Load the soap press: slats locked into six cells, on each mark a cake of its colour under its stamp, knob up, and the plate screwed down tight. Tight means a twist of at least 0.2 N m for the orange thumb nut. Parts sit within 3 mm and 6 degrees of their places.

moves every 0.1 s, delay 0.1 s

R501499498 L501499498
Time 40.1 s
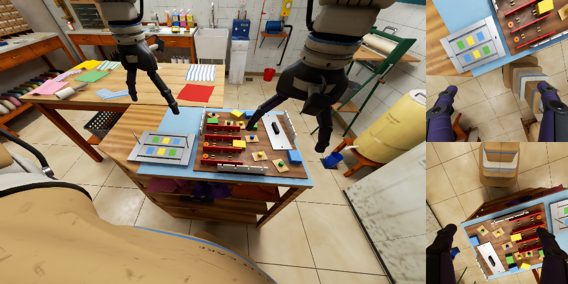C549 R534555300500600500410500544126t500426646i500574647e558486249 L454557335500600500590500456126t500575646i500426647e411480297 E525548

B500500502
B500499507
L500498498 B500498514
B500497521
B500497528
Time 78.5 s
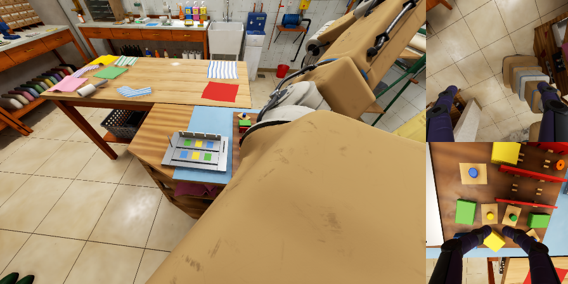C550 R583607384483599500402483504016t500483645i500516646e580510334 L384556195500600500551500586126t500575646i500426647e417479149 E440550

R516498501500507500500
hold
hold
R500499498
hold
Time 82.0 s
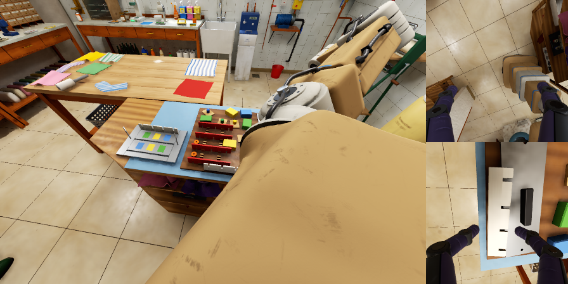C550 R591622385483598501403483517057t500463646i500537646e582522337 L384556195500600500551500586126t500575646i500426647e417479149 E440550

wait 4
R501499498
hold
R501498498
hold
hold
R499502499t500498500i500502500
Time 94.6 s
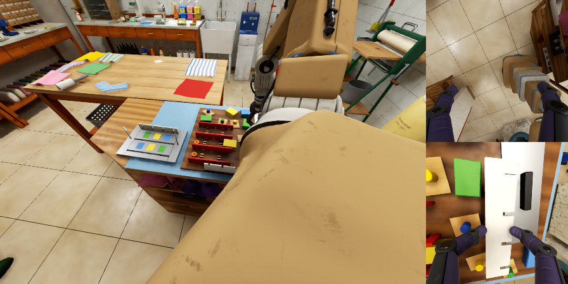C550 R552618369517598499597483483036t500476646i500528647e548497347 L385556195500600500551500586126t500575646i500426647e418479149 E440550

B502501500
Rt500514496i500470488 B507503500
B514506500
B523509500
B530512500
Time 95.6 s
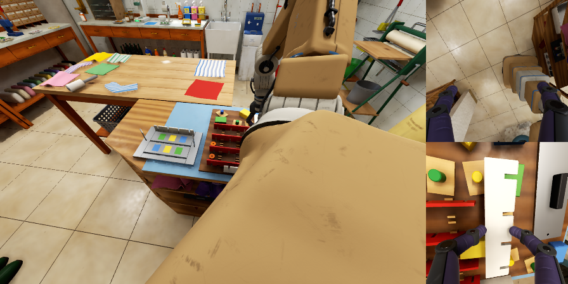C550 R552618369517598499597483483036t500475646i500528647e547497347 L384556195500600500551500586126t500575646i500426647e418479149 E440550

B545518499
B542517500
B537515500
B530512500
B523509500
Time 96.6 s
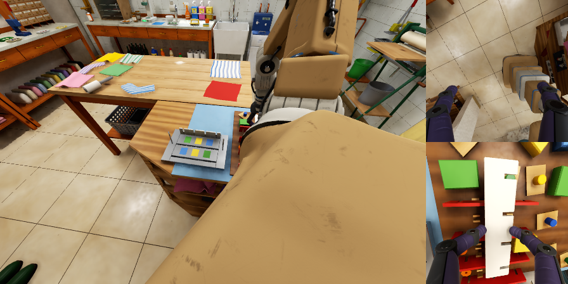C550 R553618368517599499597483483036t500475646i500528647e548497347 L385556195500600500551500586126t500575646i500426647e419479148 E440550

hold
hold
hold
hold
R500502498
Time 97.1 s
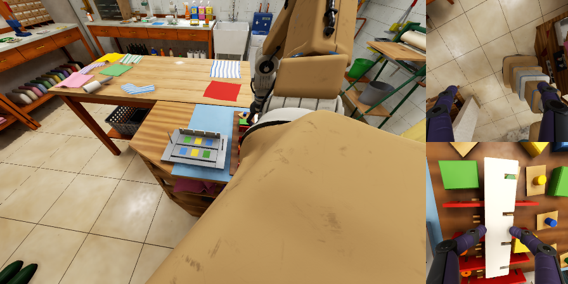C550 R552618369517598499597483483036t500475646i500528647e548497347 L385556195500600500551500586126t500575646i500426647e418479149 E440550

R500506499501499501500
R500508499
R500507499
R500505498
hold
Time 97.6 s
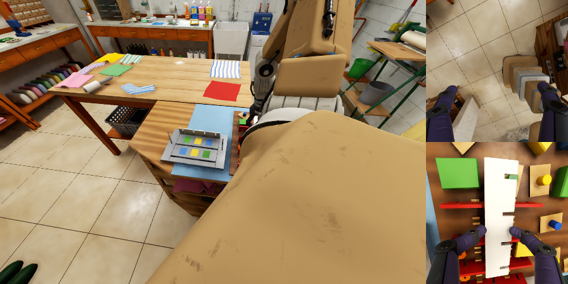C550 R552622369516599500597484483036t500475646i500528647e548500349 L385556195500600500551500586126t500575646i500426647e418479149 E440550

R500498499
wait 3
R500498499
hold
R500498499
hold
hold
R500499499
R500500499
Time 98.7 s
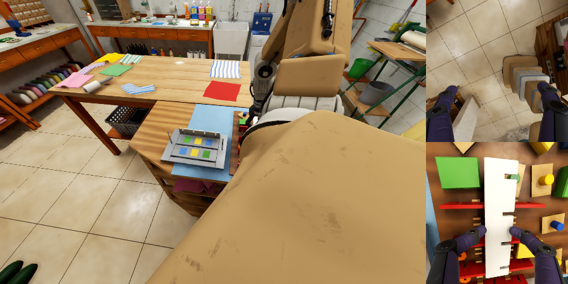C550 R551622369516599500597484484036t500475646i500528647e548501349 L385556195500600500551500586126t500575646i500426647e418479149 E440550

R501502499
R501503499
R500503498
R500502498
R501502498
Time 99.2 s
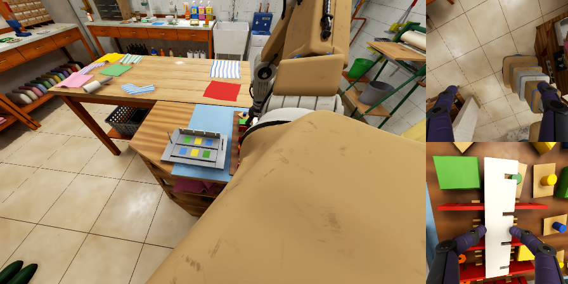C550 R551624369516599500597484483036t500475646i500528647e549502350 L385556195500600500551500586126t500575646i500426647e418479149 E440550

R501502499
R500498499
hold
hold
hold
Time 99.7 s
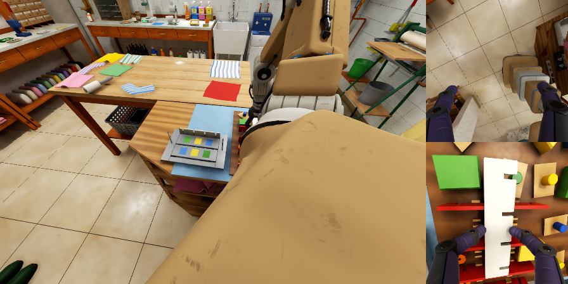C550 R551624369517599500597484483036t500474646i500527647e549503350 L385556195500600500551500586126t500575646i500426647e418479149 E440550

hold
hold
Rt500510497i500481493
Rt500502500i500495499
Rt500498500i500502500
Rt500497500i500504500
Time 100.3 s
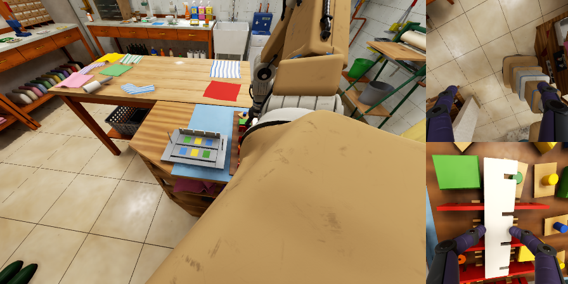C550 R551625369516599500597484483037t500474646i500527647e549503350 L385556195500600500551500586126t500575646i500426647e418479149 E440550

Rt500492500i500507500
Rt500489500i500510500
Rt500491500i500507500
hold
Rt500499500
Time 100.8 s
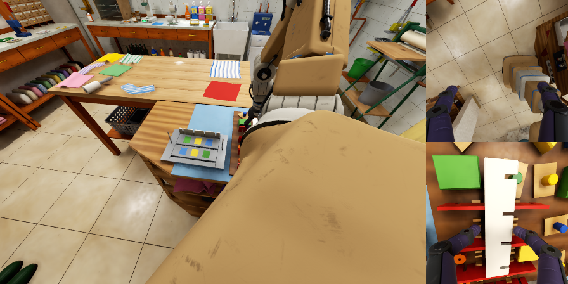C550 R551625369516599500597484483056t500463646i500536647e549503350 L385556195500600500551500586126t500575646i500426647e418479149 E440550

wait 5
R500497498
R500491498
R501484498500500501500
R503477498501500504500
R505475499501500508500
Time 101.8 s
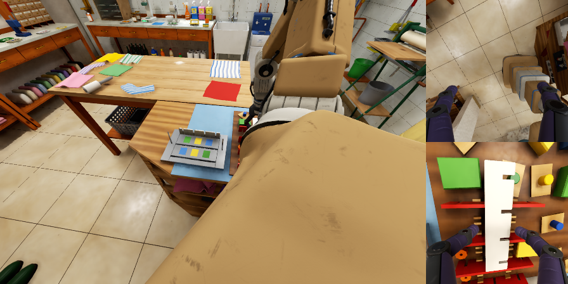C550 R551620369515599500597485484059t500462646i500537647e549500348 L385556195500600500551500586126t500575646i500426647e418479149 E440550

R507483498502500514500
R510491498503499519500
R511497497503499521500
R511499498503499521500
R511501497503500522500
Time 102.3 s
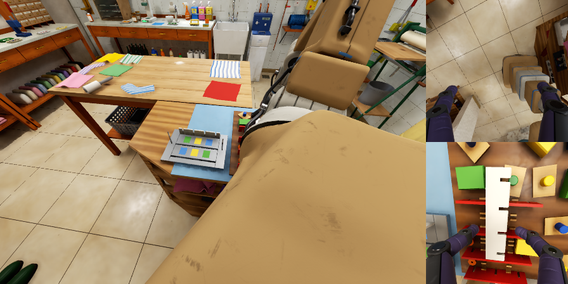C550 R555615368487599504598514484059t500462646i500537647e561494338 L385556195500600500551500586126t500575646i500426647e418479149 E440550

R511501497503500522500
R511500498503500522500
R511500498503500522500
R511501497503500522500
R511501497503499521500
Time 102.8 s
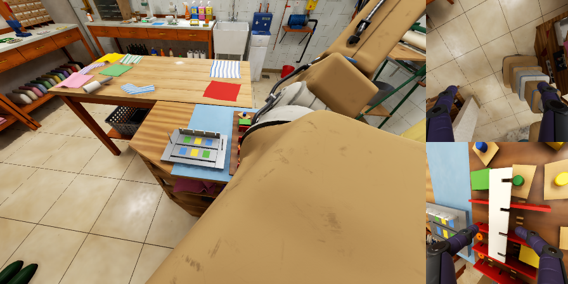C550 R559615368450586509585551486059t500462646i500537647e578504332 L385556195500600500551500586126t500575646i500426647e417479149 E440550

R510501497503499521500
R510501497503500521500
R510502497503500522500e530554471
R509502497503500520500e525553469
R506502497502500516500e515544477
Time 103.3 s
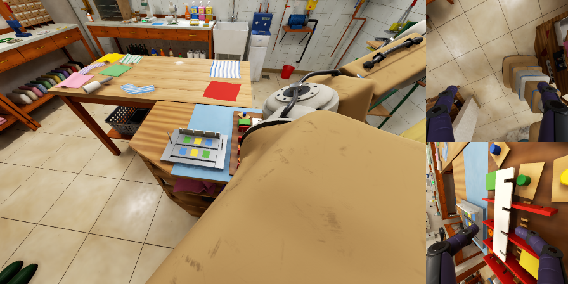C550 R563616367422561513560579491059t500462646i500537647e593526322 L384556195500600500551500586126t500575646i500426647e417479149 E440550

R503501498501500511500
hold
hold
hold
hold
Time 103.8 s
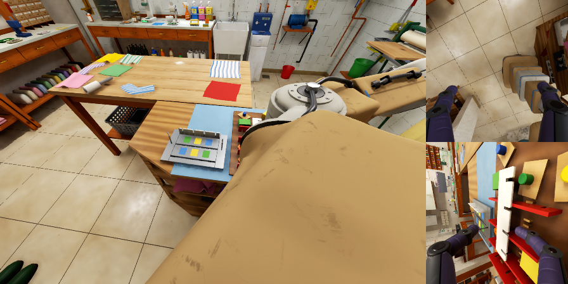C550 R564616367414550513549587492059t500462646i500537647e597540315 L384556195500600500551500586126t500575646i500426647e417479149 E440550

R500498499t500509500i500492500
Rt500512500i500488500
Rt500513500i500488500
Rt500513500i500488500
Rt500506500i500489500
Rt500506500i500495500
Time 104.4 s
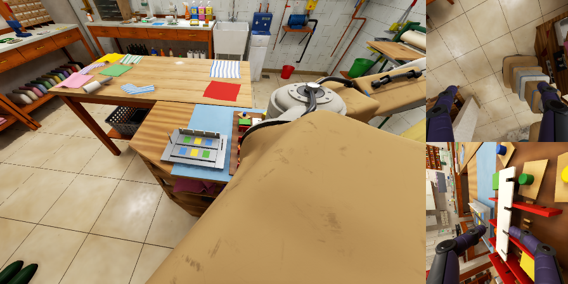C550 R564616367414550513549587492029t500478647i500524647e597539315 L384556195500600500551500586126t500575646i500426647e417479149 E440550

Ri500495500
Rt500506498i500496498
R501499499t500501500i500499500
R502503499i500499500
R503507499
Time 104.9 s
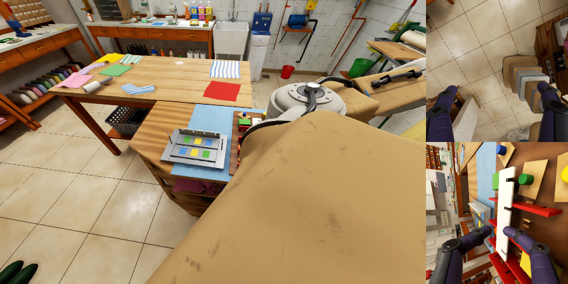C550 R565616367414550514549587492017t500484645i500517646e597539315 L384556195500600500551500586126t500575646i500426647e417479149 E440550

R502510499
R501511499500500499500
R500512499
R500512499
R498511499
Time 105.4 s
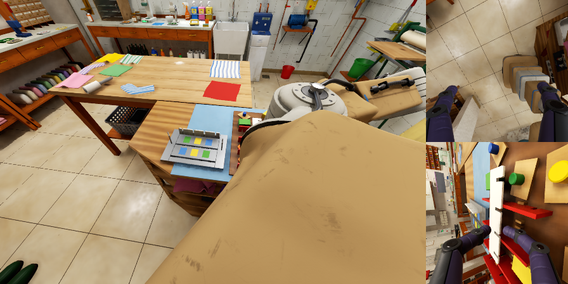C550 R565623367414550514549587492018t500482646i500517646e596546316 L384556195500600500551500586126t500575646i500426647e417479149 E440550

R496509499
R494504499
R492500500
R491499500
R491499500
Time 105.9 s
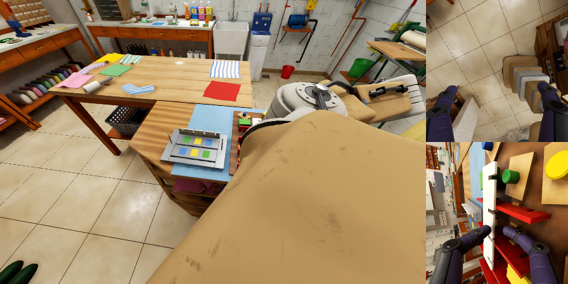C550 R563626367415550514550586492018t500482646i500517646e596547316 L384556195500600500551500586126t500575646i500426647e417479149 E440550

R491498501
R491498501
R492498500
R493499499
R496498499
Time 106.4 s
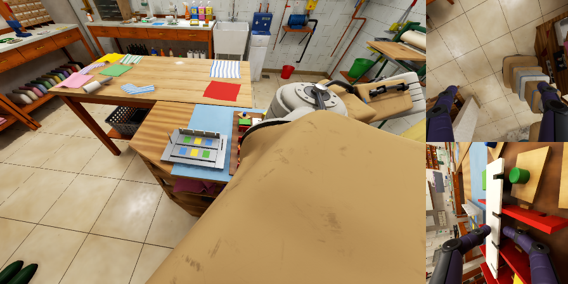C550 R558626368415551513550586492018t500482646i500517646e596546316 L384556195500600500551500586126t500575646i500426647e417479149 E440550

hold
hold
Rt500503500i500498500
Rt500506500i500495500
hold
Rt500506500i500495500
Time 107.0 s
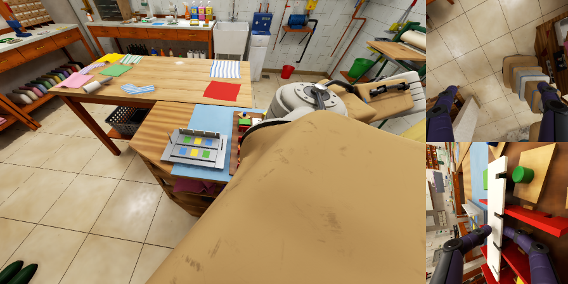C550 R557626368415551513550586492014t500485646i500516646e596546317 L384556195500600500551500586126t500575646i500426647e417479149 E440550

R500499499t500506500i500495500
Rt500506500i500495500
Rt500503499i500496499
Rt500508495i500487493
Rt500514492i500478488
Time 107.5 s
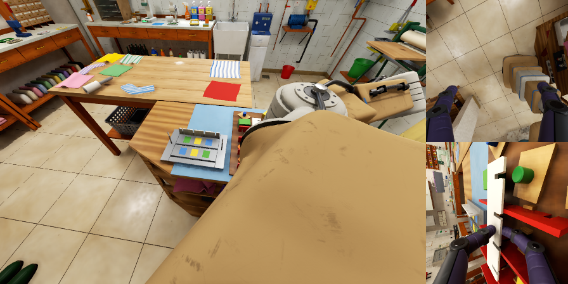C550 R557626368415550513550586492005t500491647i500513648e596546317 L384556195500600500551500586126t500575646i500426647e417479149 E440550

Rt500517490i500475486
Ri500477488
R501496499t500516492i500477488
R501492499
R500489499
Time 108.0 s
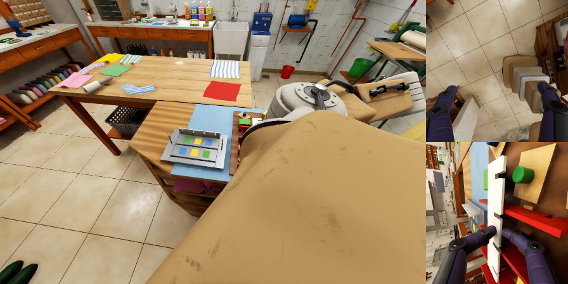C550 R557626369415550513550586492002t500492645i500510646e596546317 L384556195500600500551500586126t500575646i500426647e417479150 E440550

R500487499
R500486498
R500486498t500517491i500480490
R499486499
R500486499
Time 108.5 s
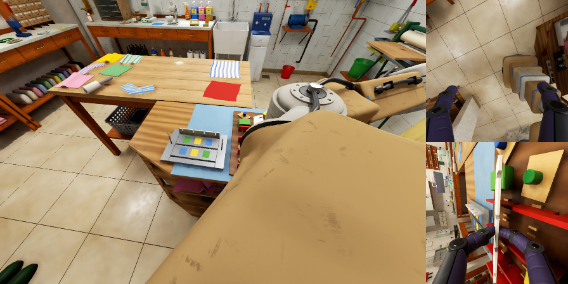C550 R557620368415551514550586492000t500491646i500508644e597541315 L384556195500600500551500586126t500575646i500426647e417479149 E440550

R500486499500499497500e503487496
R500486499499500493500e501481496
R499486499498500489500e498470501
R499488499498500486500
R499490499498499484500
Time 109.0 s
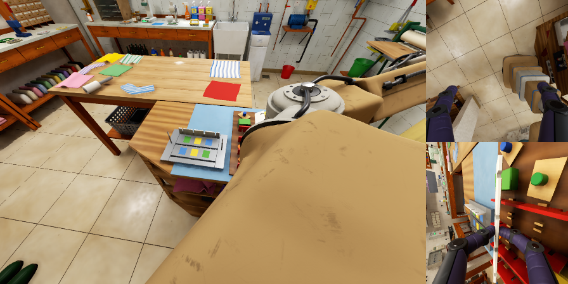C550 R557614368420559513558581491000t500491646i500508644e597531314 L384555195500600500551500586126t500575646i500426647e417479149 E440550

R499491499498500483500i500481491
R498490499497500482500
R498490499497500482500
R499491499498500483500
R499491499498500483500
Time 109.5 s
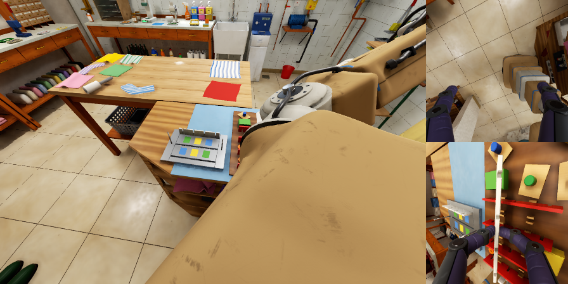C550 R557611368442581509580559488000t500492646i500508644e592513318 L384556195500600500551500586126t500575646i500426647e417479149 E440550

R499490498497500483500
R498491498497500483500
R498491499498500483500
R499491499498499482500
R499491499497500482500
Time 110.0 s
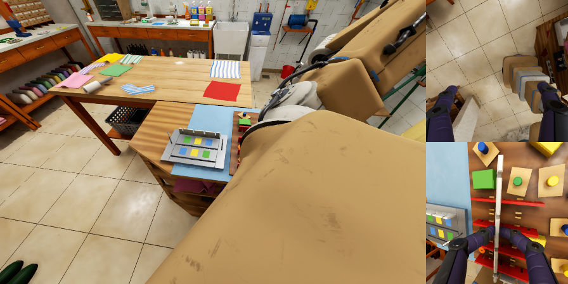C550 R557607368469595505594531486000t500492646i500508645e582500322 L384556195500600500551500586126t500575646i500426647e417479149 E440550

R498492499497500483500
R498493499498500485500
R499493499498500488500
R500495498499500492500
hold
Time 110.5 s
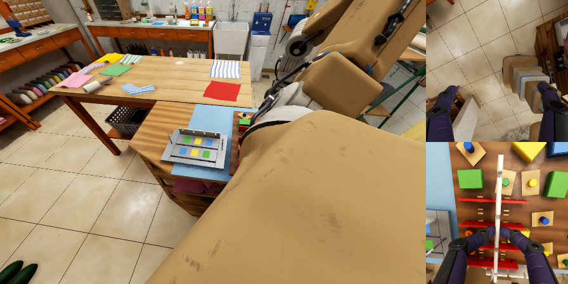C550 R557604368497600500599503485000t500492645i500509645e571494329 L385556195500600500551500586126t500575646i500426647e418479149 E440550

hold
R500492499
R497487499500502500500
R483487496499510500500
R466491494499519500500
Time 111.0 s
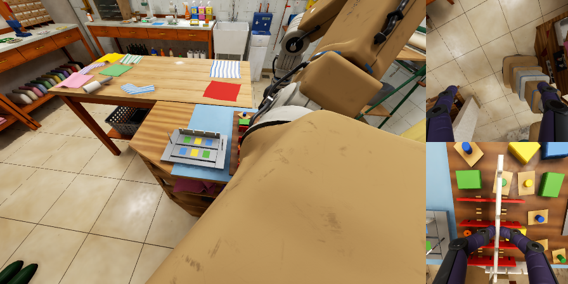C550 R557602368500600500599500484000t500492645i500509645e570492329 L385556195500600500551500586126t500575646i500426647e417479149 E440550

R453495493499526500500
R448498493500529500500
R446499494500531500500
R445498494499531500500
R447498493499530501500
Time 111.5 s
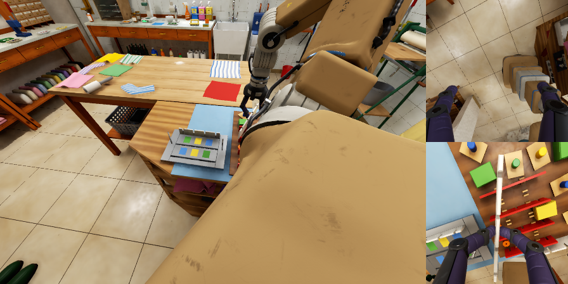C550 R534600366501600499582499443000t500492645i500509645e564494336 L385556195500600500551500586126t500575646i500426647e418479149 E440550

R446498490499530501500
R447498486500531500500
R448498483500531500500
R447498482500531500500
R447498483499531501500
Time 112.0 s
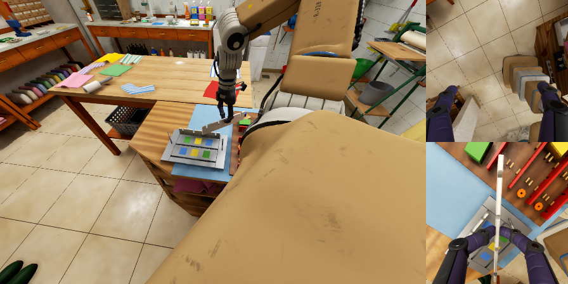C550 R506600361501600498541498409000t500492645i500509645e549498347 L385556195500600500551500586126t500575646i500426647e418479149 E440550

R447498485499531501500
R449500487499529501500
R458510490499523501500
R470520493499517501500
R486528497500509501500
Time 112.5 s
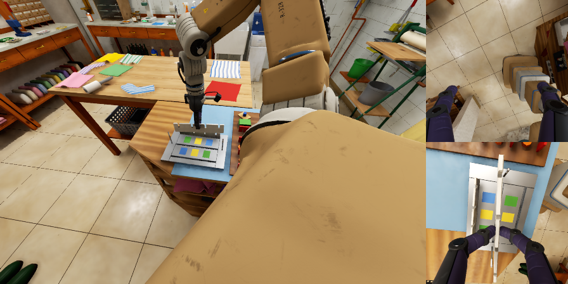C550 R481602354500600497491497400000t500492645i500509645e525498350 L385556195500600500551500586126t500575646i500426647e418479149 E440550

R495532499
R500534500t500517491i500481492
R501532500
R501525500
R501516500
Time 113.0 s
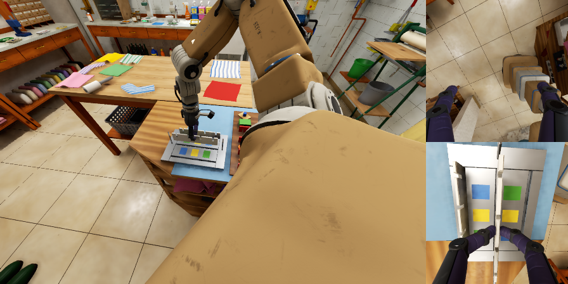C550 R477620353500600496483496402000t500493645i500509646e515510354 L385556195500600500551500586126t500575646i500426647e418479149 E440550

R501507499i500480490
hold
hold
hold
hold
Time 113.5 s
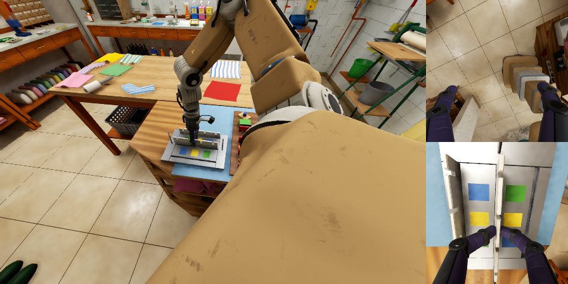C550 R477624354499600497483497402000t500493645i500509646e514511355 L385556195500600500551500586126t500575646i500426647e418479149 E440550

R502500500498500501500
R503502501496500502500
R503503500496500501500
R502504500498500501500
R501504499
R501504499
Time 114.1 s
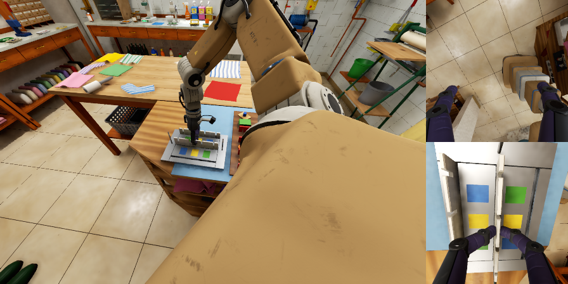C550 R477625354498600492483492402000t500493645i500509646e516513356 L385556195500600500551500586126t500575646i500426647e418479149 E440550

R500503499
R500502499
R500501499
hold
hold
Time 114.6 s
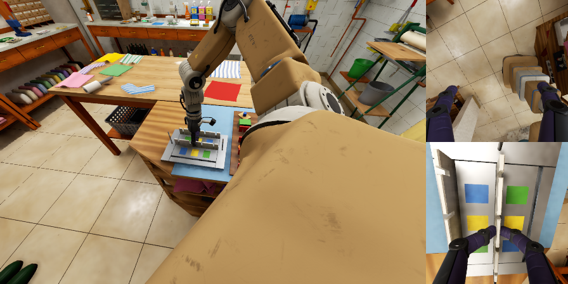C550 R477627354497600492483492402000t500493645i500509646e515515356 L385556195500600500551500586126t500575646i500426647e418479149 E440550

R501498499
hold
hold
hold
R501499499t500510495i500487495
Rt500502499i500498499
